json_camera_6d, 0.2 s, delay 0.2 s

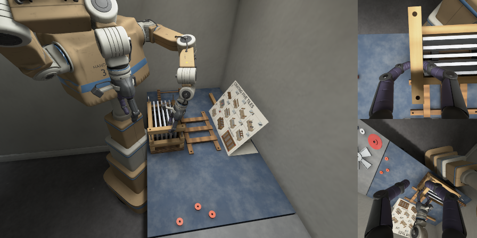R -167 -15 561, -2 74 68, -65 -52 55, 33, tips 0 -25 146, 0 24 146. L -48 47 874, -37 73 58, -17 -67 73, 19, tips 0 17 145, 0 -19 146. Base. Camera 821, 2 -74 -68
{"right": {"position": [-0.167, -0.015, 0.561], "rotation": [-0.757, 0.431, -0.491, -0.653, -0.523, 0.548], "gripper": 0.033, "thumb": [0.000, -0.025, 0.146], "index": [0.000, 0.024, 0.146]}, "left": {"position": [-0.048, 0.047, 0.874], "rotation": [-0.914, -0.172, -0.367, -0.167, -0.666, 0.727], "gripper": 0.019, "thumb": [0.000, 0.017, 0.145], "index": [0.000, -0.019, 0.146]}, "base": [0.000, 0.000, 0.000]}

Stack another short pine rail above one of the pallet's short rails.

{"right": {"position": [-0.167, -0.015, 0.561], "rotation": [-0.757, 0.430, -0.491, -0.653, -0.522, 0.549], "gripper": 0.033, "thumb": [0.000, -0.026, 0.146], "index": [0.000, 0.024, 0.146]}, "left": {"position": [-0.048, 0.055, 0.882], "rotation": [-0.914, -0.172, -0.367, -0.167, -0.666, 0.727], "gripper": 0.004, "thumb": [0.000, -0.009, 0.132], "index": [0.000, 0.019, 0.124]}, "base": [0.000, 0.000, 0.000]}
